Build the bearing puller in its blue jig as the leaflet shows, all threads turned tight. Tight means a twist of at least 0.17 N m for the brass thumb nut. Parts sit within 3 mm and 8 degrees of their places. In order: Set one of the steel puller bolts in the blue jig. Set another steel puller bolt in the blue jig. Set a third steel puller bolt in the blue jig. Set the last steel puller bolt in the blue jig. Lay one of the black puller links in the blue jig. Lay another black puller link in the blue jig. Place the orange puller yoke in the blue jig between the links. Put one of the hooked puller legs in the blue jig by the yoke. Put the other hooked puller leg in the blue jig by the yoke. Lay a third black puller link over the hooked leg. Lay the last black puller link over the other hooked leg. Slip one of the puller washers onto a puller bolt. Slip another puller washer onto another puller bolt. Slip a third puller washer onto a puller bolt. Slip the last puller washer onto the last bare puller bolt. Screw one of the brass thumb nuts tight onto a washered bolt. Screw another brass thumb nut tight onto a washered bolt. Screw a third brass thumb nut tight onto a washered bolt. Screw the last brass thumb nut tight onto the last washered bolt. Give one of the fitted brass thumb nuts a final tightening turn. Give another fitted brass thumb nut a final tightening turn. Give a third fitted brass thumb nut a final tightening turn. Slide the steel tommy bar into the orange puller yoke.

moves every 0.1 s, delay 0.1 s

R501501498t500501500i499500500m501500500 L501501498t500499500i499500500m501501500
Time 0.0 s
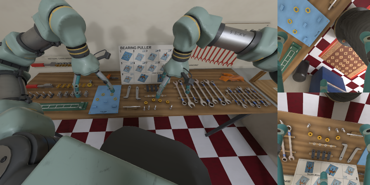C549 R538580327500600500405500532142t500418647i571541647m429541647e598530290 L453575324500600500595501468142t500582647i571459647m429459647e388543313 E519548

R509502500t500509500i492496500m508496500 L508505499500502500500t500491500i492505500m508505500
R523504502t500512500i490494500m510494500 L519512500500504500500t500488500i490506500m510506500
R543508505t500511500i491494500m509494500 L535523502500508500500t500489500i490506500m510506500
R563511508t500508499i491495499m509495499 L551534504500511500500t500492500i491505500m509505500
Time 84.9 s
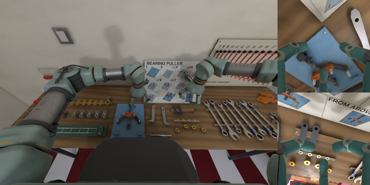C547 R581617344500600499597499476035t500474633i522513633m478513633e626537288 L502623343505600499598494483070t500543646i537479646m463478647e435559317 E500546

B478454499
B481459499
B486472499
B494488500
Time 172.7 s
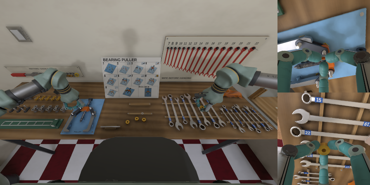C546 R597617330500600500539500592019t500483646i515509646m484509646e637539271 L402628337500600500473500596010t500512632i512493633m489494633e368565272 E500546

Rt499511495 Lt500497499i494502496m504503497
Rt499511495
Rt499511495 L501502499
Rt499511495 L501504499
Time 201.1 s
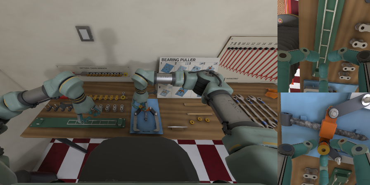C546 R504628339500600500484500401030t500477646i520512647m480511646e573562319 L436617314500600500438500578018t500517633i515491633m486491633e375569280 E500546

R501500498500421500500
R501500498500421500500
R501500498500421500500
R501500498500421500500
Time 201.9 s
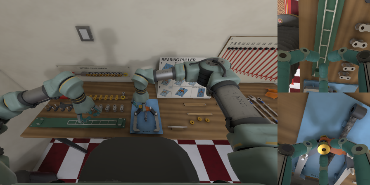C546 R505628338500600500600500498030t500477646i520512647m480511646e571549320 L436617314500600500438500578018t500517633i515491633m486491633e375569280 E500546

R501500499500421500500
R501500498500421499500e491496501
R501500498500421500500
R501501498500420500500
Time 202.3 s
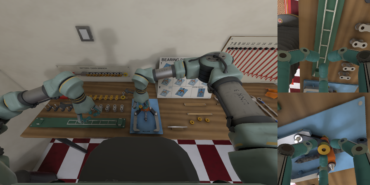C546 R505628339500600500568500573030t500477646i520512647m480511646e569544320 L436617314500600500438500578018t500517633i515491633m486491633e375569280 E500546

R501501498500420500500
R501500498500420500500
R500500498500421500500
R501500498500425499500
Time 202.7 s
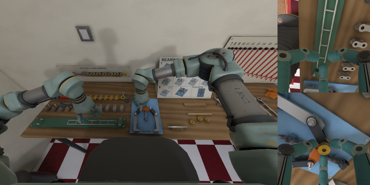C546 R504628338500600500489500599030t500477646i520512647m480511646e568541320 L436617314500600500438500578018t500517633i515491633m486491633e375569280 E500546

R501500498500444500500
hold
R501500498500486500500
hold
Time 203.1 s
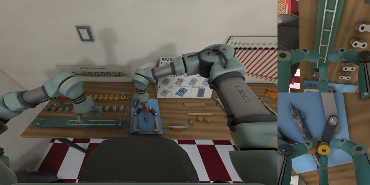C546 R505628338500600500430500571030t500477646i520512647m480511646e567539319 L436617314500600500438500578018t500517633i515491633m486491633e375569280 E500546

hold
hold
R501501498500501500500t500504500i496498500m503498500
R501501498500503500500i495497500m504498500
R501501498500505500500t500505500m504498500
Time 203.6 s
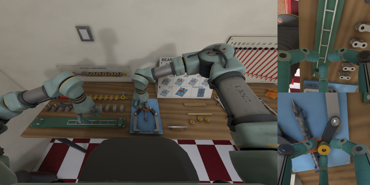C546 R505628339500600500427500568030t500478646i520512647m480511646e567539319 L436617314500600500438500578018t500517633i515491633m486491633e375569280 E500546

R501500498500510500500t500505500i495497500m504498500
R501500498500528500500t500505500i499500500m504498500
R501500498500550500500t500501499i496498498m503498499
R501501498500568500500t500504497i491495495m507495496
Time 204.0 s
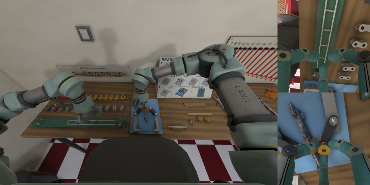C546 R505628338500600500435500576021t500482647i517509648m483510647e567539319 L436617314500600500438500578018t500517633i515491633m486491633e375569280 E500546

R501501498500576500500t500507496i487493493m511493494
R501501498501580500500t500506497i490495495m508495495
R501500498501581500500t500507497i489495495m509495495
R501500498501581500500t500508497i488495495m510494495
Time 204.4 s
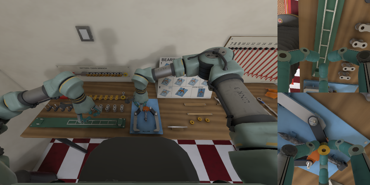C546 R505628338500600500504500600020t500482646i516508646m484509646e568542320 L436617314500600500438500578018t500517633i515491633m486491633e375569280 E500546

R501500498501581501500t500509496i487494494m511493494e502523502
R501500498501581501500
R501500498500581501500
R501500498500581500500
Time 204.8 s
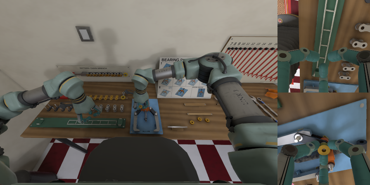C546 R505629338500600500579500561019t500483646i516508646m484509646e570546320 L436617314500600500438500578018t500517633i515491633m486491633e375569280 E500546

R501500498500581500500
R501500498500581500500
R501500498500581500500
R501500498500581500500
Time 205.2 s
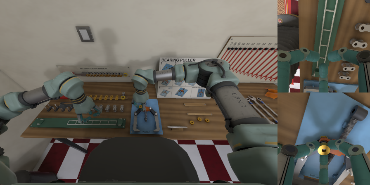C546 R504629338500600500598500479019t500483646i516508646m484509646e571552320 L436617314500600500438500578018t500517633i515491633m486491633e375569280 E500546

R501500498500581500500
R501500498501581500500
R501500498501581500500
R501500498501581500500
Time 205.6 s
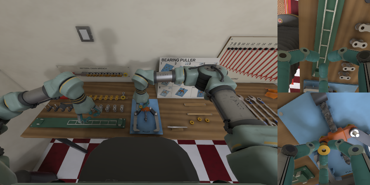C546 R505629339500600500547500412019t500483646i516508646m484509646e572557320 L436617314500600500438500578018t500517633i515491633m486491633e375569280 E500546

R501500498500581500500
R501500498500581500500e496527498
R501500498500581501500
R500500498500581500500
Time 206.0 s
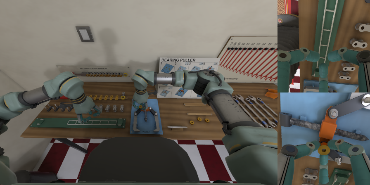C546 R505629338500600500463500407019t500483646i516508646m484509646e573563319 L436617314500600500438500578018t500517633i515491633m486491633e375569280 E500546

R500500498500580500500
R500500498500580500500
R501500498501580500500
R501500498501581500500
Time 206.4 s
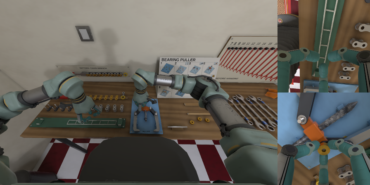C546 R504628338500600500405500468019t500483646i515508646m484509646e572570318 L436617314500600500438500578018t500517633i515491633m486491633e375569280 E500546

R501500498501577500500i487495493m510492494
R501500498500557501500
R501500499500533501500
hold
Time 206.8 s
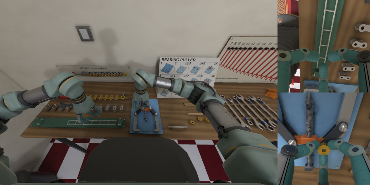C546 R505628338500600500412500547019t500483646i515509646m484508646e572577317 L436617314500600500438500578018t500517633i515491633m486491633e375569280 E500546

R501500499500505500500t500507497i490495496m510495496
Rt500506498i492496497m508496497
hold
Rm508496496
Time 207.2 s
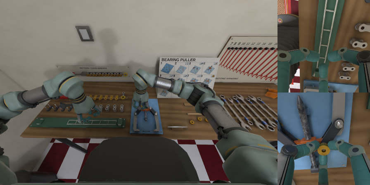C546 R505629339500600500419500558020t500483646i515509646m483508646e572578316 L436617314500600500438500578018t500517633i515491633m486491633e375569280 E500546

Rt500506497i492495496
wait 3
R502500498
hold
hold
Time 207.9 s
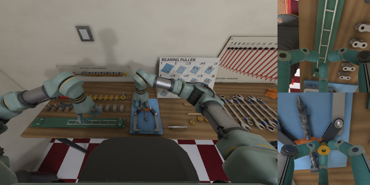C546 R505628339500600500418500558020t500483646i515509647m484509646e572578316 L436617314500600500438500578018t500517633i515491633m486491633e375569280 E500546

hold
R501500499500499500500t500504498i494496497m506497497
R501500499500494500500t500501499i498499499m502499499
R501500499500474500500t500499500i501500500m499500500
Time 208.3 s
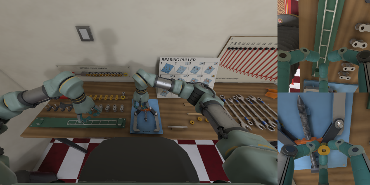C546 R505628338500600500418500558020t500483646i515509647m484509646e572578316 L436617314500600500438500578018t500517633i515491633m486491633e375569280 E500546

R501500498500451500500t500498500i502501500m498501500
R501500498500433500500t500497500i503502500m497502500e499484504
R501500498500424500500t500497500
R501500498500421500500
